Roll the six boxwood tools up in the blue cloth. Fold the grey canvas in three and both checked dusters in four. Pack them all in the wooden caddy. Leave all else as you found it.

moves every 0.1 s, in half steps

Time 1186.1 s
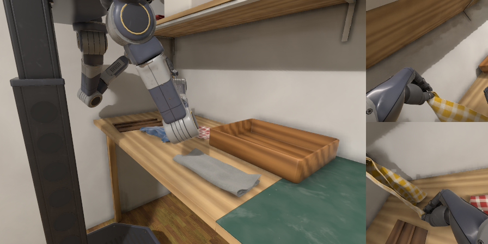C515 R490553511442556559579523557000t514539625i521550625m504548626r487547622l472549609e502543391 L486508537563576512425564485000t515462626i520449626m503452626r487453622l472451609e384537500

R515478478497500479500 L497498501499496502500
R515478478497500479500 L498498499500496500500
R517476479495502478500 L498498499500494500500
R517476479495502478500 L498498499499494502500
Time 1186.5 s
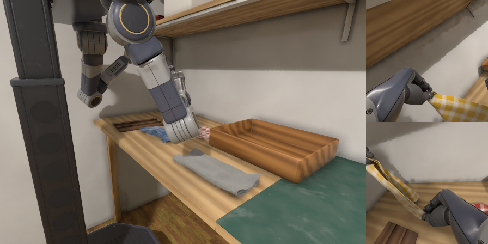C515 R494548507453567557583511555000t514539625i521550625m504548626r487547622l472549609e503543390 L485508538562577514425564482000t515462626i520449626m503452626r487453622l472451609e384537499

R516474481496500476500 L498498499501496503500
R515474483496500476500 L499498502501496503500
R514472485495500478500 L499498502499496502500
R514470485495500478500e525486508 L497498501500494500500
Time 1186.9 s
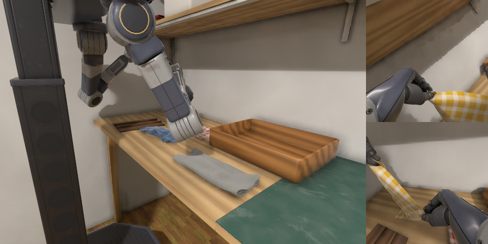C515 R499542503468577555583496555000t514539625i521550625m504548626r487547622l472549609e506541391 L485508539560578516425562479000t515462626i520449626m503452626r487453622l472451609e384536500

R517468484496500476500 L498498499500494500500
R519468485496500476500 L498498499499496502500
R516466486496498476500 L497498501501496503500
R515464487496500476500 L497500501501494503500
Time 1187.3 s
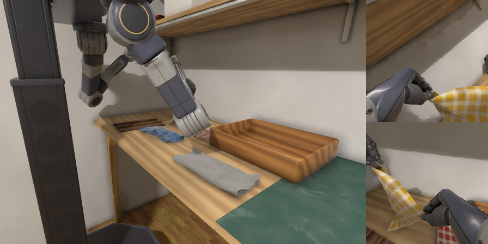C515 R503535500482584552581483556000t514539625i521550625m504548626r487547622l472549609e511538393 L484508540559579519425561476000t515462626i520449626m503452626r487453622l472451609e384536500

R517464488496500476500 L498500499499494502500
R516464490494500475500 L498498499499496502500
R515464492494502475500 L497498501499496502500
R512466495496502476500 L497498501501496503500
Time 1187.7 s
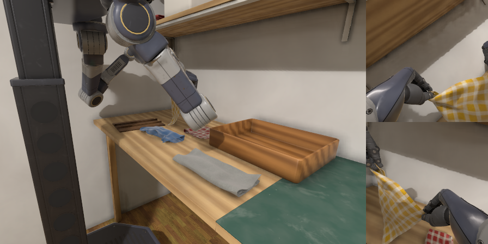C515 R507528498499587549577470556000t514539625i521550625m504548626r487547622l472549609e515534397 L484508540557580520425560472000t515462626i520449626m503452626r487453622l472451609e385536500

R511466496496502476500e524472523 L497498501501494503500
R510464498495500473500 L497498501500494500500
R510460498495500473500 L497498501500494500500
R511460501495500473500 L496498503499494502500
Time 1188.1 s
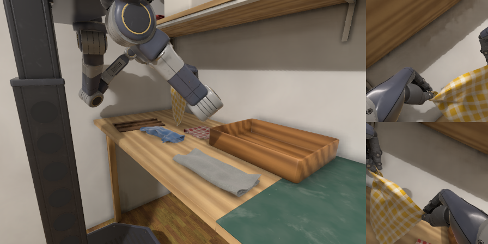C515 R510521498514588546571459557000t514539625i521550625m504548625r487547622l472549609e520528403 L484508541555580522426560469000t515462626i520449626m503453626r487453622l472451609e385537500

R511460501493500472500 L496498503501494503500
R509462500495500473500 L497498501501494503500
R510464498496500476500 L497498501499494502500
R510468498497500479500e516472517 L497498501499494502500
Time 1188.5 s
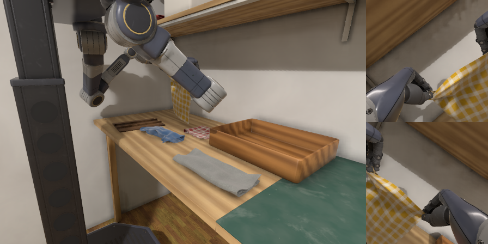C515 R513511499533584542561447559000t514539625i521550625m504548626r487547622l472549609e524521408 L483508542553581524426558465000t516461626i520449626m503453626r487453622l472451609e386536501

R507474499497502483500e514476513 L497498501
R505480498499502488500e509484509 L497498501501498503500e495494506
R504490495501500494500 Le495494506
hold
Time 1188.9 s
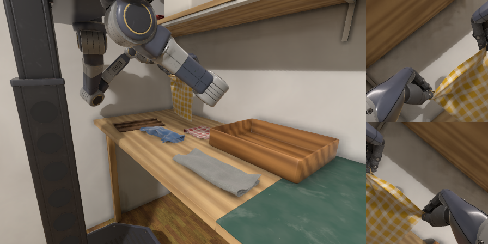C515 R514508499540582542557442559000t514539625i521550625m504548626r487547622l472549609e526517410 L483508542552582525426557464000t516461626i520449626m503453626r487453622l472451609e385536502

hold
hold
hold
hold
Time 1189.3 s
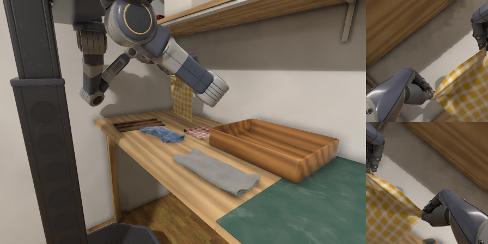C515 R514508499540582542557442559000t514539625i521550625m504548626r487547622l472549609e526517410 L483508542552582525426557464000t516461626i520449626m503453626r487453622l472451609e385536502

hold
hold
hold
hold
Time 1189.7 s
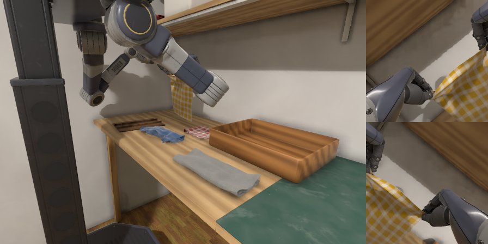C515 R514508499540582542557442559000t514539625i521550625m504548626r487547622l472549609e526517410 L483508542552582525426557464000t516461626i520449626m503453626r487453622l472451609e385536502

hold
hold
hold
hold
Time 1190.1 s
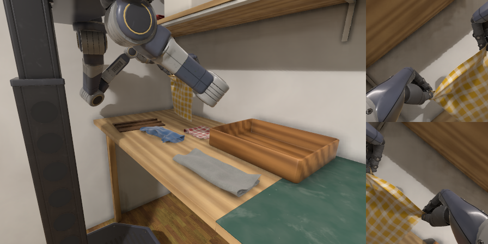C515 R514508499540582542557442559000t514539625i521550625m504548626r487547622l472549609e526517410 L483508542552582525426557464000t516461626i520449626m503453626r487453622l472451609e385536502

hold
hold
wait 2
R504498497 L496498503500498500500
R505498498 L498500504497494496500
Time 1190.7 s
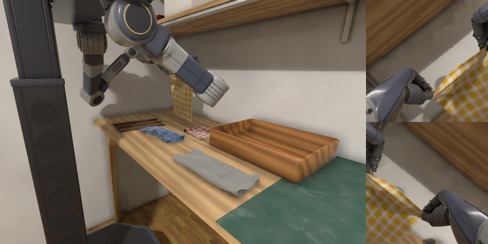C515 R514508500540582542557442559000t514539625i521550625m504548626r487547622l472549609e526517410 L483508542552582525427557463000t516461626i520449626m503453626r487453622l472451609e385536502

R507500499501500498500 L502500505493490492500
R511500501 L505500504491486487500
R512500503 L505500507492484485500
R512500503 L508500506490484484500
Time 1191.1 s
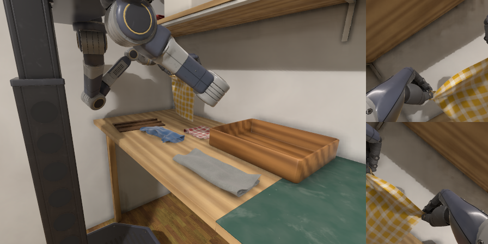C515 R516508501541581542556442559000t514539625i521550625m504548626r487547622l472549609e526517410 L485508544557578525437561452000t516461626i520449626m503453626r487453622l472451609e389540497

R511500505503500499500 L508500506491482482500
R513500506 L508500506492482480500
R513500506 L509500504492482480500
R511500505501498498500 L510500503492482480500
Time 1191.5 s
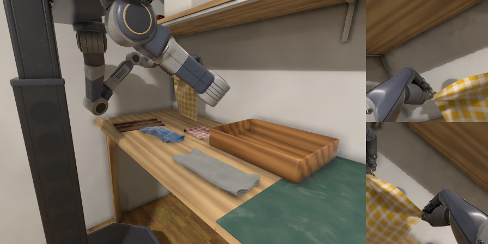C515 R518508503541581543555441558000t514539625i521550625m504548625r487547622l472549609e526517410 L487508545564571527454565439000t516462626i520449626m503453626r487453622l472451609e395545489

R510500507 L509500504494482479500
R510500507503498499500 L511500505494484479500
R510498507 L511500505494484481500
R510498507 L510500503493486483500
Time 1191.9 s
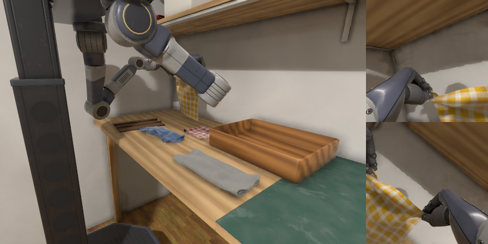C515 R521508505541580544554440559000t514539625i521549625m504548625r487547622l472549609e527517409 L490508547571563532472567431000t516462626i520449626m503453626r487453622l472451609e400548480

R510498507503500499500 L509502504491488482500
R508500506 L508502506487488480500
R509500504501498498500 L508500506485488480500
R511498505 L508500506484488479500
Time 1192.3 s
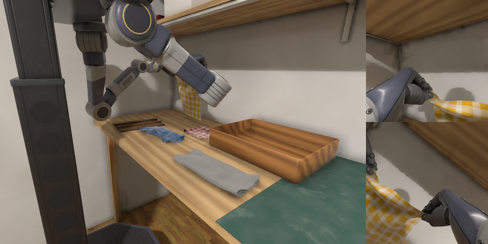C515 R523508507542579545553439558000t514539625i521549625m504548625r487547622l472549609e527517408 L492508549576555533488563423000t516462626i520449626m503453626r487453622l472451609e403549476

R511500505e506494496 L510502507482488478500
R511500505503500499500e506494496 L508502506483488476500
R511500505 L508502506483488476500
R511498505503498499500 L508502506481486475500
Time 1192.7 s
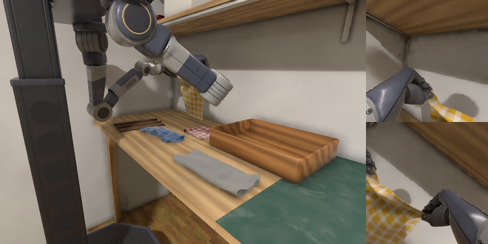C515 R526508509542578546553438558000t514539625i521549625m504548625r487547622l472549609e528516408 L495509551582546533506552415000t516462626i520449626m503453626r487453622l472451609e405550475

R510498507 L508500506481484475500
R510500507 L510502507481484480500
R510500507501500498500 L510502507480484481500
R511500505 L510500507481484484500
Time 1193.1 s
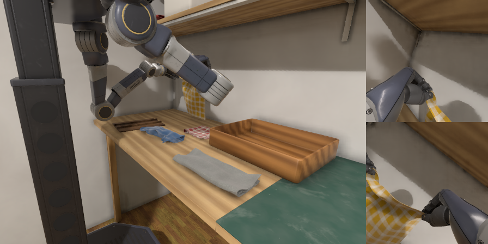C515 R529509511542578546552437558000t514539625i521549625m504548625r487547622l472549609e528516407 L497509553585538537524536410000t516462626i520449626m503453626r487453622l472451609e407549477

R511498505 L510500507480484486500
R513498506 L512500508479484488500
R512500508 L512498508478484491500
R514500509503500499500 L514498509473484491500e527482558
